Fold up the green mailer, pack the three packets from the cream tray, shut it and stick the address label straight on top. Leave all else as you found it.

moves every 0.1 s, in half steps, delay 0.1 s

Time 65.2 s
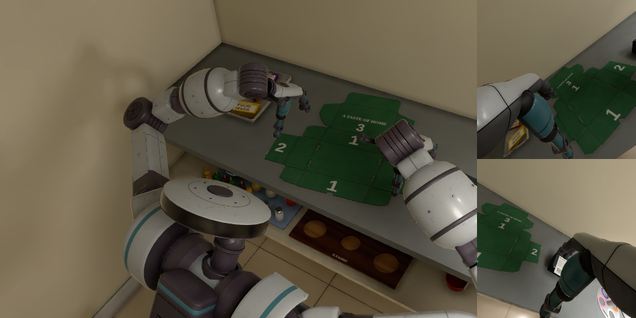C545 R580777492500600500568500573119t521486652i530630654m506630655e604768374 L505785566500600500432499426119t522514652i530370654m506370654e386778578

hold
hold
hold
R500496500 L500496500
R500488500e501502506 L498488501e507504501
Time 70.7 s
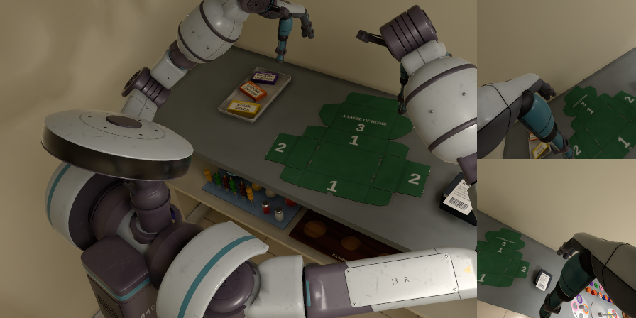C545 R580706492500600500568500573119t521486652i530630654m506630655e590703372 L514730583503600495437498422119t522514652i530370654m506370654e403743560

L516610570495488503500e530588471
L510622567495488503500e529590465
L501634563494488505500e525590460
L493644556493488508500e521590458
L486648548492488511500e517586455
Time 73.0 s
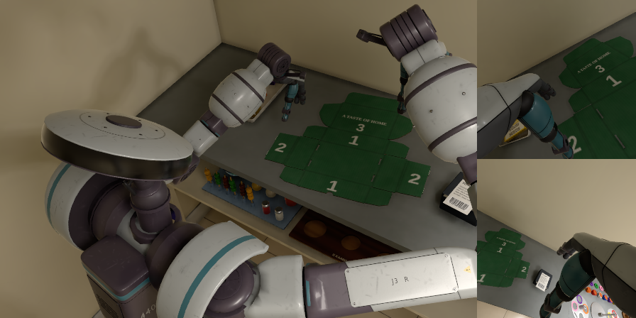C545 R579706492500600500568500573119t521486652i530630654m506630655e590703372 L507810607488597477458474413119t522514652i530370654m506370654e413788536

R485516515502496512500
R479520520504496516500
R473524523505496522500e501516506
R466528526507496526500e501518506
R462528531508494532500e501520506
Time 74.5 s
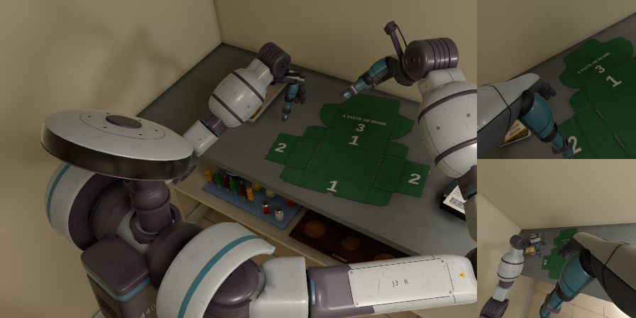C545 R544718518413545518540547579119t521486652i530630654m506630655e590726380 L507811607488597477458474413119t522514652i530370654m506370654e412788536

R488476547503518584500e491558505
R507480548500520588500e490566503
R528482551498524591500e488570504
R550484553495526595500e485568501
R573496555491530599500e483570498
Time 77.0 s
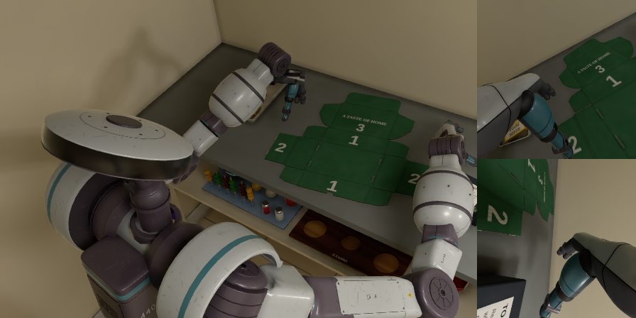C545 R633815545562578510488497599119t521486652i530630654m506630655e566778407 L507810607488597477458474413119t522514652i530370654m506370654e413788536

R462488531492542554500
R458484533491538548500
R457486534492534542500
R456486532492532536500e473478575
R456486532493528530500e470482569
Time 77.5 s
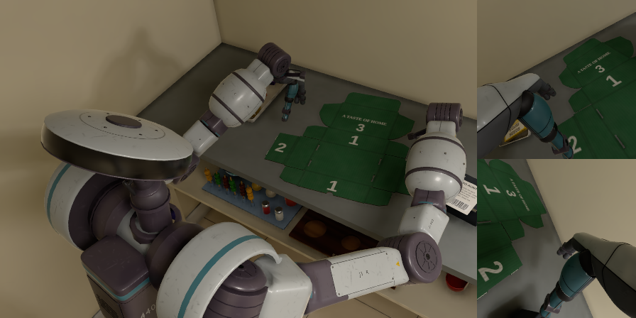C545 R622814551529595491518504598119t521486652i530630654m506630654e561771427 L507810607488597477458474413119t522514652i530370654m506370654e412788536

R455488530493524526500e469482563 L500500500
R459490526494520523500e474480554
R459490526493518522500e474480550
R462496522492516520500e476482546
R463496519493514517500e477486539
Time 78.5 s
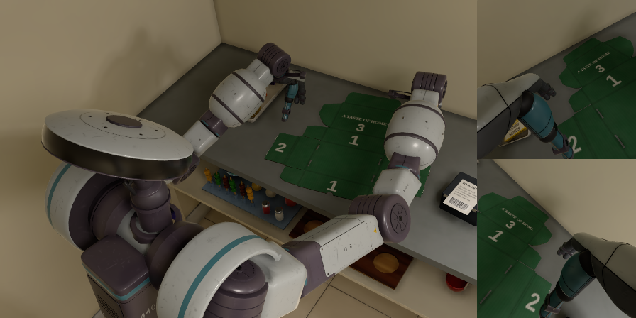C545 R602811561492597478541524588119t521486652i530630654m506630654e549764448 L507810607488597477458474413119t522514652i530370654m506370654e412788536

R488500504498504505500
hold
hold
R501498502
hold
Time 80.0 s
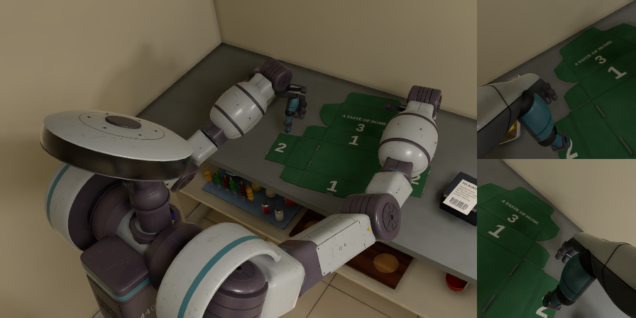C545 R600825561488597477543526587084t522506653i530609655m506610654e546766449 L507825607489597477458474413084t521495653i530391655m506390654e411793532

R501502502t500511500i500490500m500489500 Lt500489500i500510500m500511500
Rt500510500i500490500m500489500 Lt500490500i500510500m500511500
Rt500509500i500489500m500489500 L500500500t500490500i500511500m500511500
Rt500509500i500489500m500490500 Lt500491500i500511500m500510500
Rt500509500i500494500m500495500 L500502500t500491500i500506500m500505500
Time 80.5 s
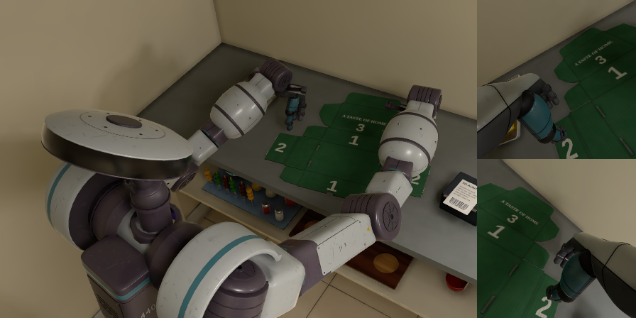C545 R600825562489597477543526587050t522522653i530592655m506592655e546766449 L507825607489597477458474413050t521478653i530408655m506408655e411793532

Rt500502500i500496500m500496500 Lt500498500i500504500m500504500
Rt500503500 Lt500497500
Rt500501500i500497500 Lt500499500i500503500
R498516496t500501500i500500499 L498516496t500499500i500500499
R495546491t500501500 L493546490t500499500
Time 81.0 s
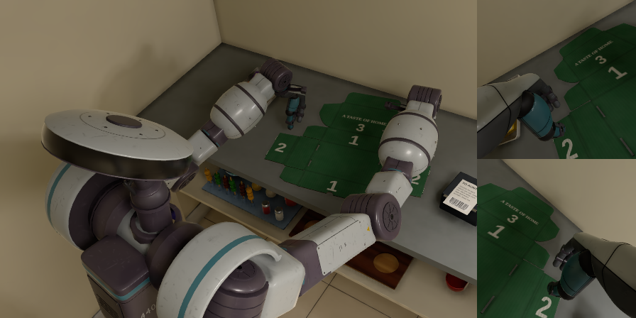C545 R600826562489597477543526587038t522528653i530586655m506587654e546766449 L507826607489597477458474413038t521472653i530414655m506413654e411793532

R494568489i500501500 L491566487i500499500
R497564495500498500500 L495564491t500499500
R500538500 L500538500
R501516502
R499508498 L499508498
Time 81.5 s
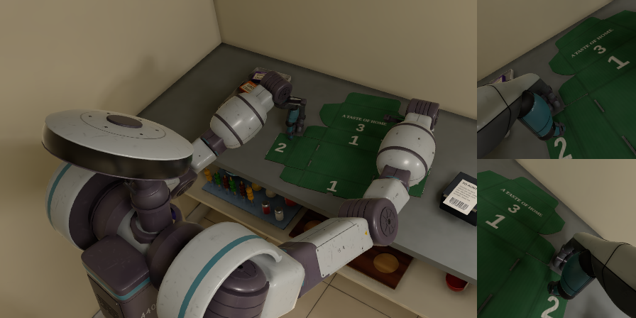C545 R599837560489597477542526587038t522528653i530587655m506587654e544770449 L506838606489597477458474413038t521471653i530413655m506413654e409797529

hold
hold
R500506500 L500508500
R501510502 L500512500
R500512500 L500512500
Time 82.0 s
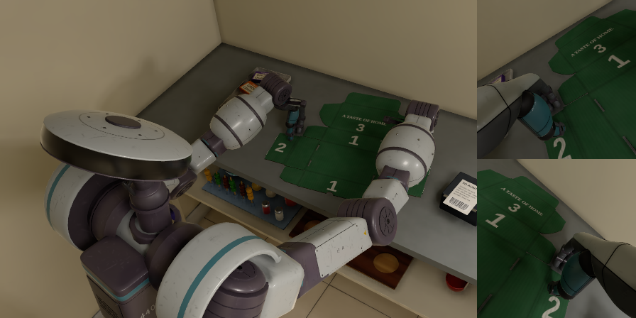C545 R599838560489597477542525587037t522528653i530586654m506587654e544769449 L506838606489597477458475413037t521471653i530414654m506413654e409797529

L499512498498500501500
Ri501502501 Li501498501
hold
Ri501503501 Li501497501
R494508492496500500500 L502510490
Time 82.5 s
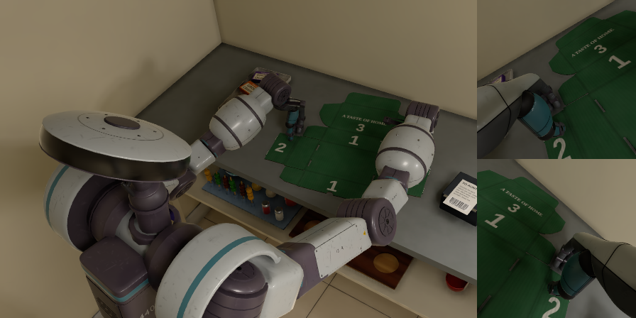C545 R599838560489597478542525587037t522528653i530585654m506587654e544770449 L505838606490597478458476413037t521471653i530415654m506413654e409797528

R485508479496502500500 L502508479i500497501
R474508459i500503501 L500508464497504504500i500497501
R468508438496504502500 L494508454497508504500
R465510419496508502500 L486508447496510502500
R461510407496510502500 L480510440496510502500
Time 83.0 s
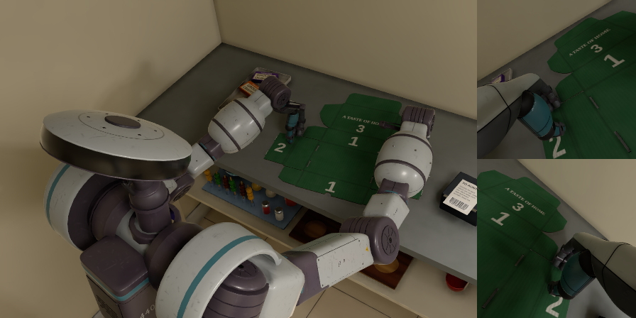C545 R593838550489597479545524586039t522529653i530588655m506587655e545785434 L504838598489597479455476414038t521471653i530412655m506413655e404801526

R458510405494510501500 L476510436497510504500
R455510404494510501500 L473510435497512504500i501500500
R453510405495510503500i500499500 L474510437496512505500i500501500
R451510406495510503500i500499499 L472510438495512503500
R451510410493510504500e493542416 L472510438496512505500
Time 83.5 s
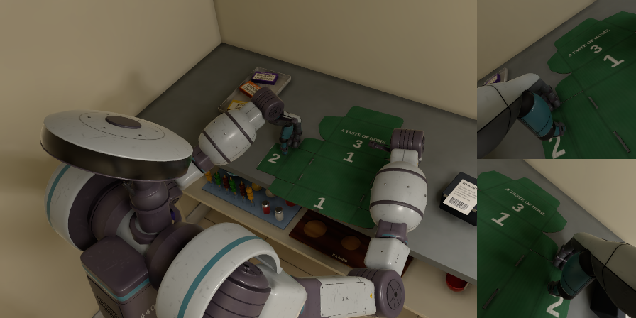C545 R583838530487597481552523582038t522529653i530588655m506587655e542802410 L499838585488597480448476418038t521471653i530412655m506413655e393807520

R452510415495508503500i500499500 L470510441497512504500
R460508431495506503500i500499500 L475510452i500501500
R473508453495504503500 L483510468495506503500
R486508478 L492510484
hold
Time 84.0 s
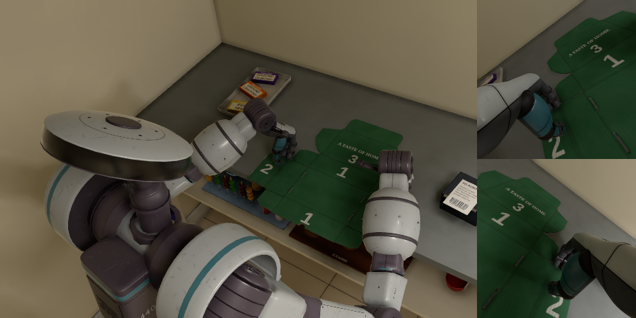C545 R574838514485597481557524578038t522529653i530587654m506587655e540809396 L493838574486597480442476422038t521471653i530413655m506413655e386809517

hold
R513502500i500499501 L496504513
R525492501t500498500i500502501m500502500 L493494526499502503500
R511470499500490496500t500495500i500507501m500506500 L492470533501506497500e493478526
R479450498503476492500t500492500i500511500m500509500 L498448526504514491500
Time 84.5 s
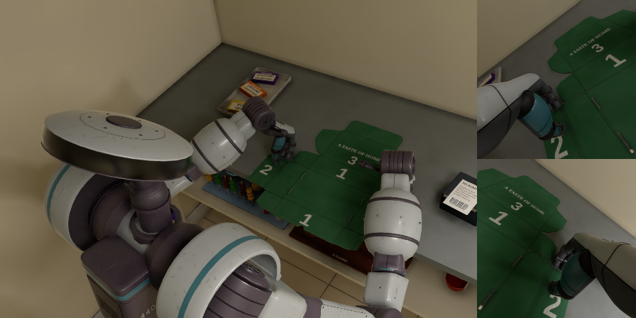C545 R577836514486597479556525579042t522527653i530589655m506589655e543807397 L492836578486597480441475423037t521471653i530414655m506413655e386807519

R436458490506458486500t500490500i500511500m500510500 L499452521508524485500
R409480484507446483500t500489500i500510500m500510500 L498474514510532481500
R393496481508438480500t500490500i500509500m500509500 L499492516510536477500
R392498483510436479500m500506500 L502492521511538474500
R393500485510434481500 L501496524511538474500
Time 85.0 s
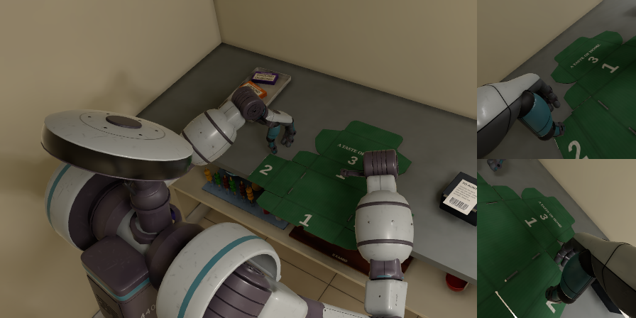C545 R558828511511598485518513597072t521512653i530605655m506604655e543808386 L493828583498600490420493441037t521471653i530413655m506413655e377804522

R393508485511434483500 L500496522512538476500
R398510490512434485500t500499500 L501496520514538475500
R399516491514434488500 L502496521513538473500
R402518497518434491500 L500496522511538474500
R403520500519434493500 L501496524511538474500
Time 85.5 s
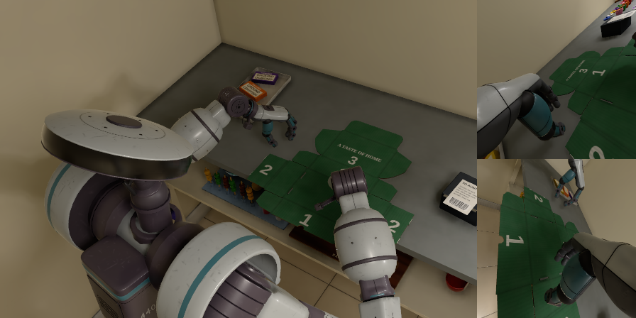C545 R535830510527596505469503595074t521510653i530605655m506605655e544809375 L495826588516599498407515467037t521471653i530413655m506413655e370802522

R402522506519434493500 L503498523511538474500
R404520507519436493500 L501498524510538475500
R418516506515444494500 L501496520510532479500
R437512505512458496500 L501498515508524485500
R466508504506476499500 L501500506504514491500
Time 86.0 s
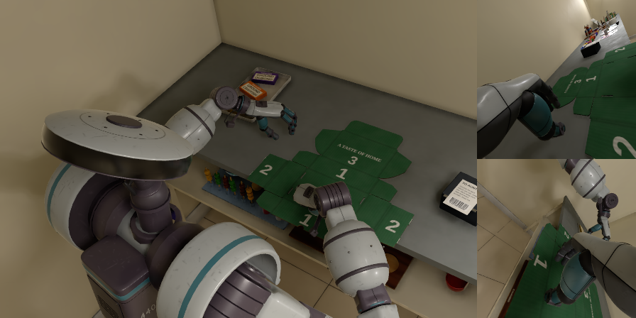C545 R513833513525591533426496567074t521510653i530605655m506605655e547807372 L496824594536593499407535498037t521471653i530413655m506413655e371801524

R487506500503490501500
hold
hold
hold
hold
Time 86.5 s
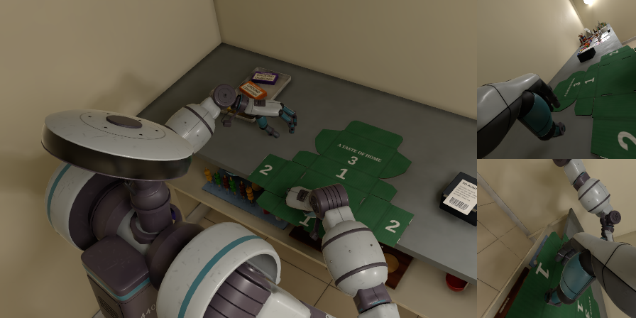C545 R510834513522590537421494562074t521510653i530605655m506605655e547806372 L496824594538593499408538503037t521471653i530413655m506413655e371801524

hold
R501502502 L500502500
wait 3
Lt506497500i500494501m500499500
Lt534483498i501472500m500485503
Lt558458483i504444490m499447502
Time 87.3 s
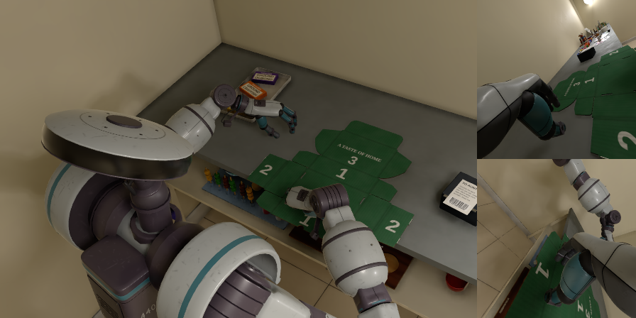C545 R510834513522590537421494562074t521510653i530605655m506605655e547806372 L496824594538593499407538503043t545462653i530394656m506402657e371801524

Lt556437462i507425469m500426490
Lt525428448i506447471m501427474
Lt491441455i503474481
Lt483465473i501489489
Lt492489490i501493493m500489489
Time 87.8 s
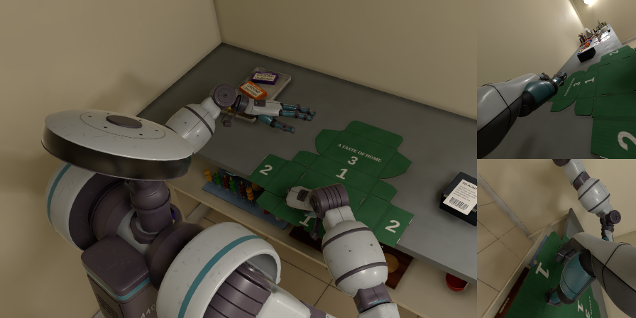C545 R510834513522590537421494562074t521510653i530605655m506605655e547806372 L496824594538593499407538503032t578376593i537327624m507318634e371801524

Lt494497500
R500514500 L494522514499504498500t496499501
R502534504 L484560535500512496500
R501550506 L477594555498518492500t499500500
R502544508 L474604563500522491500t499500500
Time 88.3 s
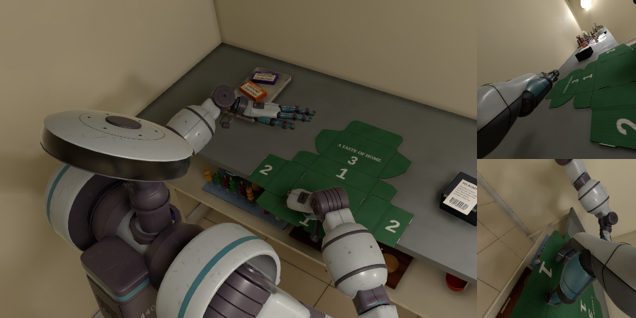C545 R510839514522590536421494562075t521510653i530605655m506605655e546807372 L494834600540591495409541509035t573372592i538323620m506311626e376801524

R503532505 L479600560500522491500
L488596551499520494500
R500506500t500501500 L510580528499520494500
L539560498501520497500
Rt500502500 L566540471500520500500
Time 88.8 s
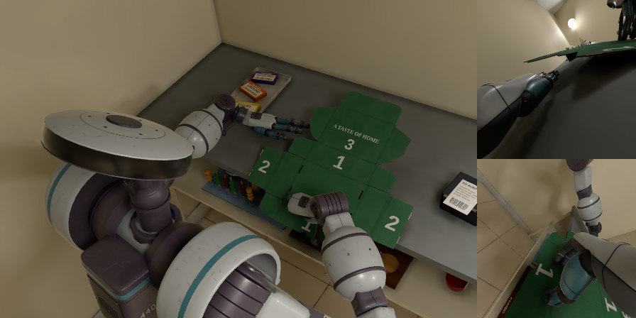C545 R511843514523590536421495562075t521509653i530605655m506605655e545808372 L494856608546588486416548525035t572372592i538323620m506311626e398795532

L577524458502518504500
L579512457502518504500
L575506457501518502500
Rt501502500 L572502461498518501500
L567502461498518501500
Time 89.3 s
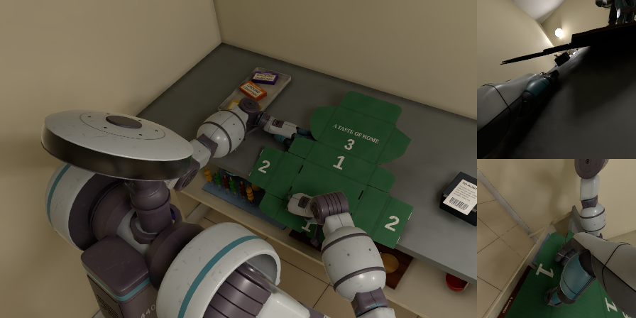C545 R511843514523590536421495562075t521510653i530605655m506605655e545808372 L514859596542588478421547539035t572372592i538323620m506311626e416791533

L569500460501518502500
L571500459501518502500
R501492502 L557500466500514500500
R505474504t501502500
R515462521 L504502495
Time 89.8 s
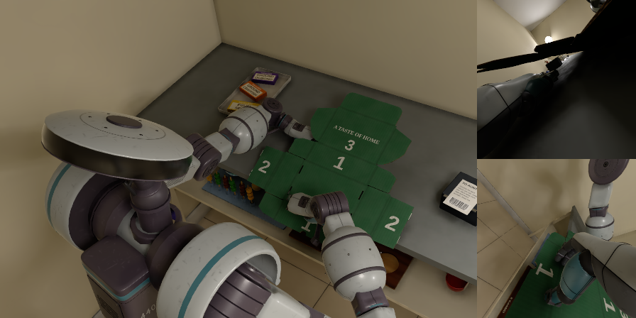C545 R511840515523590536421495562073t522512653i530605655m506605655e545808372 L526859588540588474426547548035t572372592i538323620m506311626e431783534

R531460547
R546470568t499500500
R557484576t499499500
R551502564
R531516543 L500500500
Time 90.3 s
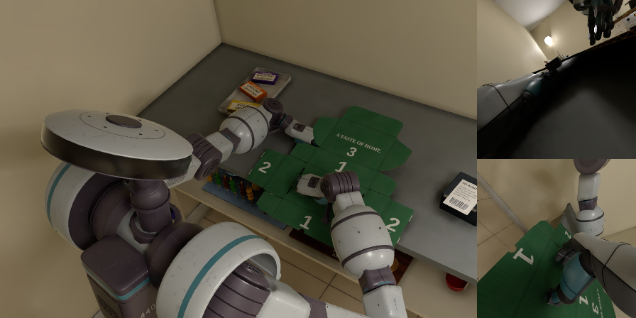C545 R523836530522591536421495561073t521511653i530605655m506605655e550803386 L526860589540588474426547548035t572372592i538323620m506311626e431783534

R514530518t500499500
R505544504e483516498
R504546503
R504542503 Lt499499499
hold
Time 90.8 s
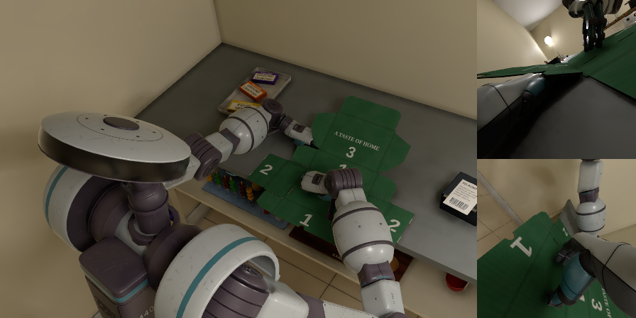C545 R523838531523590536422495562075t519509653i528604655m506605655e548804388 L525859588540588475426547548035t571373593i538323620m506311626e432783534

Rt503501501
Rt504502501 Lt499498498i500500499
Rt505502501i503502500
R508538503506498499500 L508492503t501499498
R504540500518498491500t506502501 L514482493t502499498i500500501
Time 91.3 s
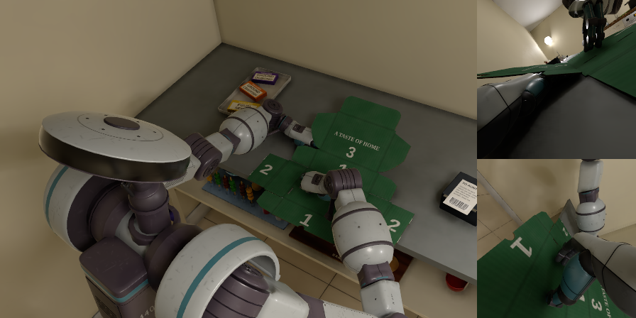C545 R523838531525589538422495563075t519509653i529605654m506605655e548805387 L526859587540588474426547548035t571372592i538323619m506311626e431784533

R502542495526498484500t506503501i503502500 L512472485i500499500
R502544495531498482500t506503501 L502464479501500502500t502499497
R502544495531498482500i503502501 L491462478t501499497
R500546496530498480500t509503501i503502501 L482464473501500502500t503499497i500501500e426544482
R501546497530498480500 L476472472501500502500e428538483
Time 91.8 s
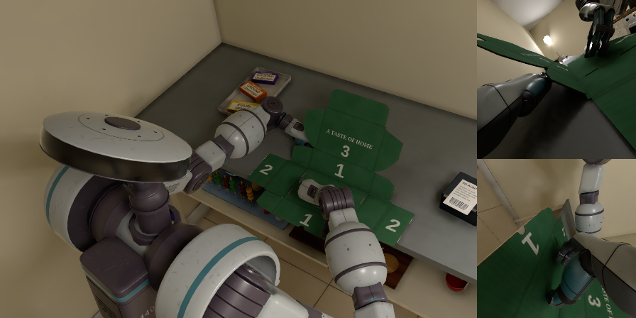C545 R522839530538570560421492560074t517511653i529605654m506605655e542811374 L524851581538589476425545548033t570371592i538323620m506311626e419795529

R502546499529498478500t511502501 L472478467502500504500t505501497
R502546499529500478500t513502501i504502501 L471488465i500500501
R503546501527500479500t514502501 L471496465501500502500t506502499i500499500
R503544501520500483500t515502501 L473506469
R505540504511500490500t516502501i506502501 L475512473501502502500
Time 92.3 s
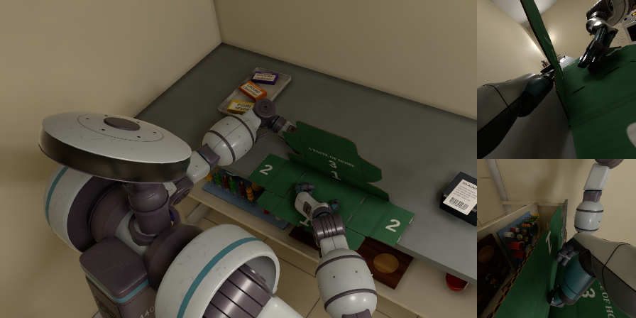C545 R521840529547546575419490557074t516511653i528606654m506605655e533816363 L517849572536591478423542548034t570371590i538322619m506311626e404803524

R505536506t517502500i506501501 L479516477t506502500i500501500
Rt518502500i507501501 L481518481501502502500
Rt519502500 L485518485t503501501
Rt520502501i507501501 Lt504502501
Rt520502501i507501501 L505506509
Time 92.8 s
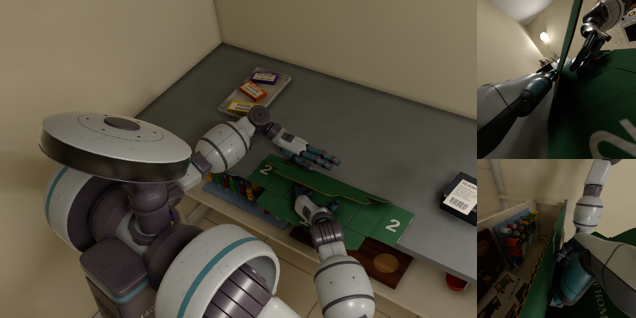C545 R521840529548544576418490557074t517511653i529606655m506605655e533816362 L513851568535591477423541548032t569370590i538323619m506311626e398806521

Rt521502501i507501501 L519494528t506503501i500501501
Rt521502500i507501500 L530488545t507504502i500499500
R505536506492502502500t522502500i507501500 L538488557i500499500
Rt522502500i507501500 L540502556
Rt522502500 L539514554t501501501
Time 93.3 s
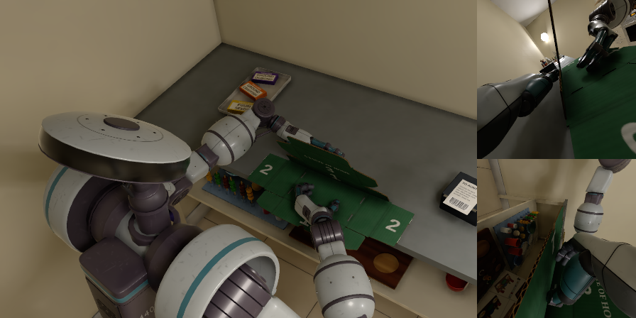C545 R521840529548544576418490557074t518511653i530606655m506605655e532816362 L520848577535591477423542549036t576373592i538322619m506311626e409799526

R505536506t523502500i507500501 L532524553
R505532506 L520532557t499500500
R506518508487502505500t523502500 L494530557t498499500
R512498510475502513500t523502499i506500500 L458522558500498500500t497498499
R518486513461502525500t522502499 L426508554499496498500
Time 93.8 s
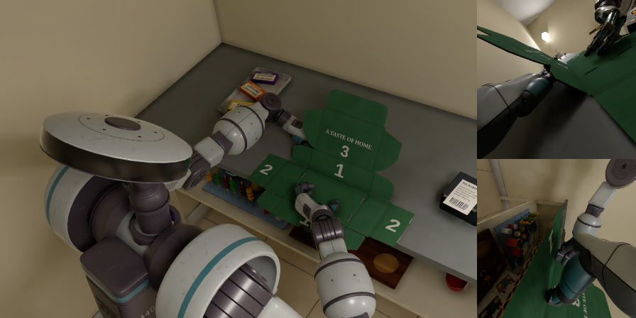C545 R522838529547550573419492558074t524511653i534607655m506605655e535815364 L521854589535591477423542549036t574373592i538322619m506311626e421789533

R523486515449502533500i503498500e561458574 L403494543498494496500t499499499
R523490515444502540500t514500500i496499500e561450588 L392484531497492495500t499500500
R524496512441502542500t511498500i494499500e556448595 L387484520496492493500t501500500
R527498513439500543500t509496500e548448601 L388484518496492493500t500500499
R528500515439500543500t504495500i497500500 L390486514496492493500
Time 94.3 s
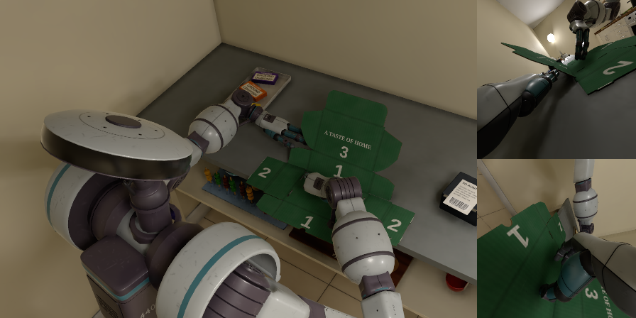C545 R528836532523590536421496562071t540513653i531605655m506605655e550803386 L492850598541588478423547542036t575373591i538322619m506311626e399795533

R529500517442502541500t500494500 L394486500495492494500t501500500e399522478
R524502517449502537500t490497501 L401490474495492494500t498499501i500499499
R517514511459500530500t485499501 L404496446495492496500t497499501
R509536504473500518500t485501500 L410502422497494495500t499500500i500501500
R504542500486500507500 L415502409497494495500i500500499
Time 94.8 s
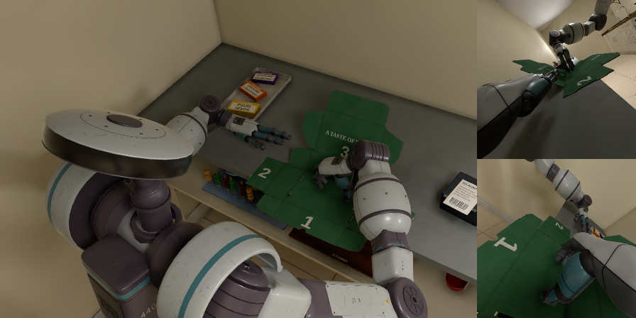C545 R532838534500600504423497563076t527509654i530605655m506605655e552795407 L471847591546586479422551537035t573372592i538322619m506311626e371803522

Rt494502500 L419502404495494496500t499500500i500501500
Rt494502500 L420510406494494497500
R504528498502500504500 L425514408495494496500t499499500e397518409
Rt496503500 L430520408497494495500e403514404
Rt497506500i500498500m500498500 L434530406496492493500
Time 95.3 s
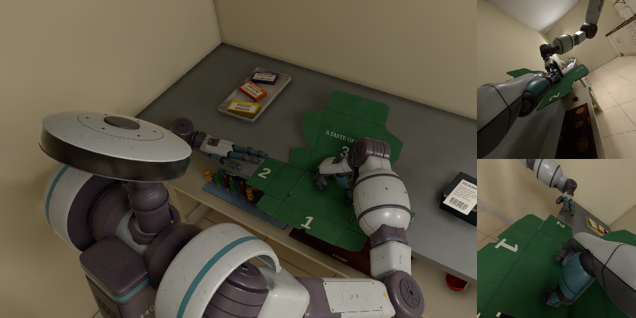C545 R532839534500600500423500564076t525509653i529605655m506605654e552794409 L449848565551584482422554531035t573372592i538323619m506311626e344809499

Rt497508500i500496500 L438542406495490494500
L443548408495490494500t501500500
L453558418497492495500
Rt497507500 L465576437498496496500t501500500
Rt497506500i500498500 L484588456t499500500
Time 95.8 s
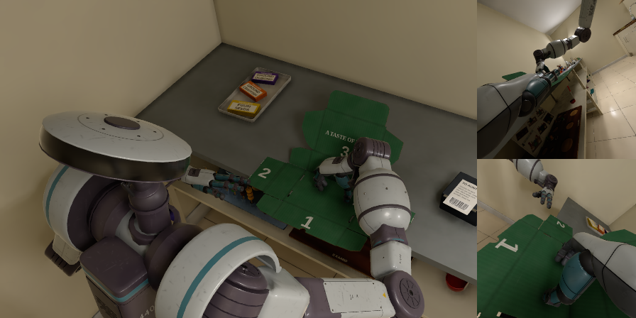C545 R532839534500600500423500564074t524510653i529604655m506605654e552794409 L437860546556581484422558524036t575373592i538323619m506311626e331813474

Rt497505500m500499500 L508592467497500499500t499500500
Rt497504500i500499500 L534576466t498499500
Rt497503500 L562548454e527520477
Ri501500500m500501500 L582520442
Rt497503500 L592506434
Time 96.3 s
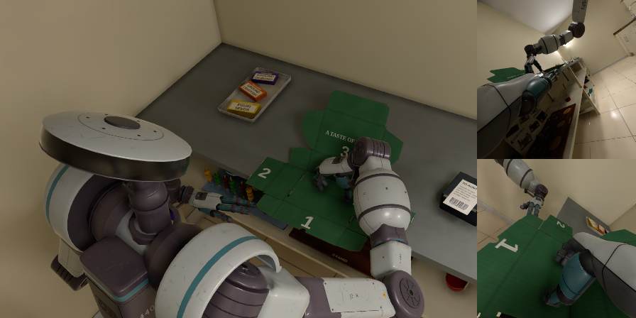C545 R532839534499600500423500564075t525509653i530604655m506605654e552794409 L449875533556581483423559523035t574372592i538323619m506311626e338818467

Rt497502500 L594500434t501500500
L591496437
L580486445t498500500
L559470461t496499500
L538452478500500500500t493498500i500501501
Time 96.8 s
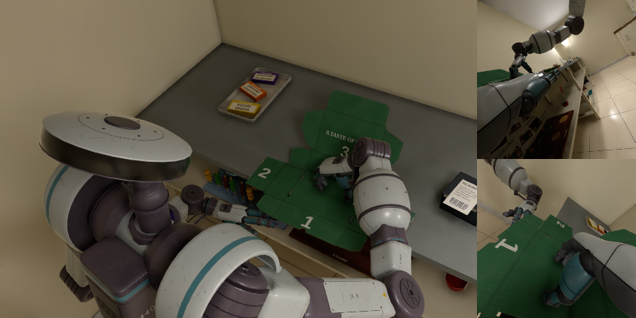C545 R532839534499600500423500564075t525509653i530604655m506605654e552794409 L467872520556581483422558523036t576374591i538323619m506311626e344822460

L521442493500502500500t491496501
Ri500501500 L514436509501504502500t498499500i500499500m500499499
L510432520503506505500t503501500
L514432531503508510500m500496495
L519436542504508512500m499495495
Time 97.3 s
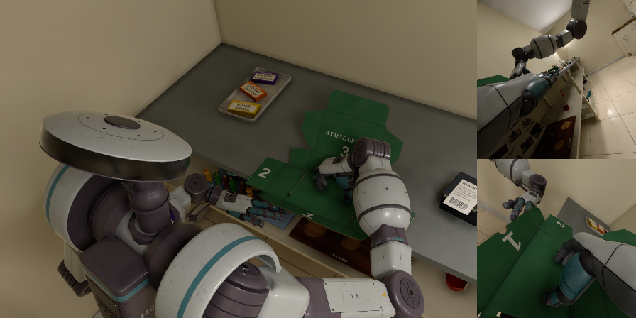C545 R532839534500600500423500564075t525509653i530605655m506605654e552794409 L470857521551584483421554527033t573372592i538322619m508315631e341820468

L524444551504506512500m498494494
L527456556502506512500m496496494
L529470561503504514500m494491489
L531482560503504514500m494495493
L528494555502502512500m493495492
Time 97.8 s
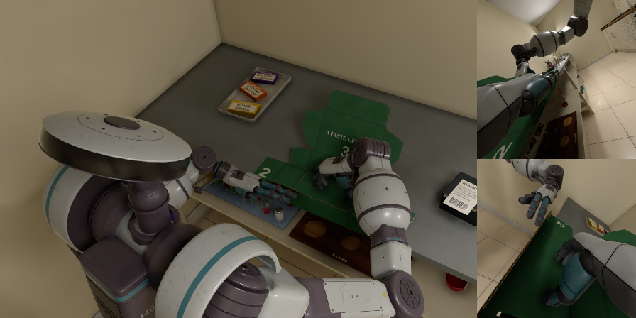C545 R532839534500600500423500564075t525510653i530605655m506605654e552794409 L476847534540590484417543536035t573372592i538322619m510310626e347816488

L525502548501502511500m492497495
L519506537502500508500m492501500
L512506523m492497493
hold
Lm495499495
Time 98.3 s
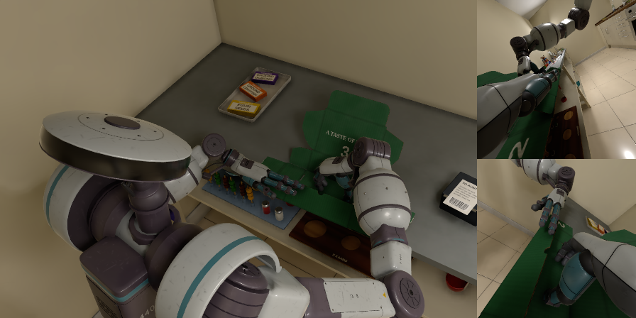C545 R532839534500600500423500564075t525510653i530605655m506605654e552794409 L479847541535592485416538538036t573372592i538322619m504308622e352814496

Lm497499497
Lm497500499
L502504504m498500501
L501504502m498501502
L491496487m498502503
L478490471m499502504
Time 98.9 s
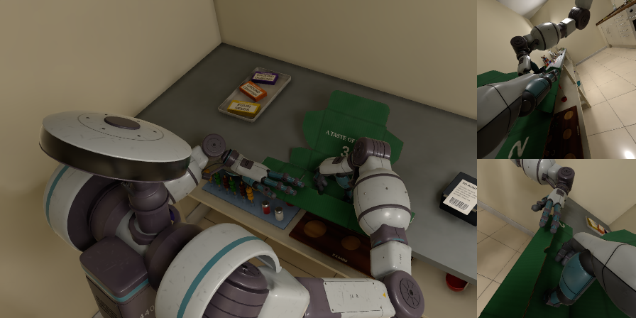C545 R532839534500600500423500564075t525510653i530605655m506605654e552794409 L479847540535592485416538538037t573372592i538322619m504307620e351814495

L470490459m500503504
L466498457m500503505
L462510461m500504505
L454520472m500504505
L438524494497500499500m501502503
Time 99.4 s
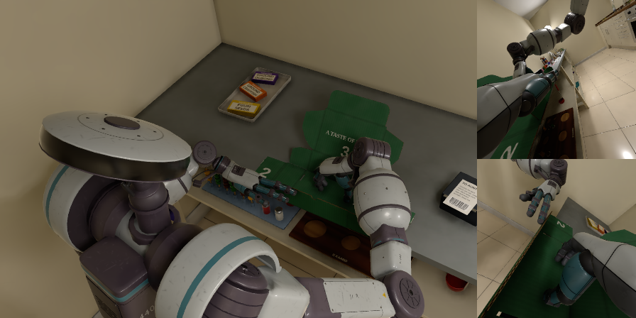C545 R532839534500600500423500564075t525510653i530605655m506605654e552794409 L469846530535592485415538537035t573372592i538322619m505311626e340813487

L421522516496502497500m501501502
L408514541494504492500m501499499e458482484
L410502553493508486500e471486492
L430490561492508484500
L457478565492510484500
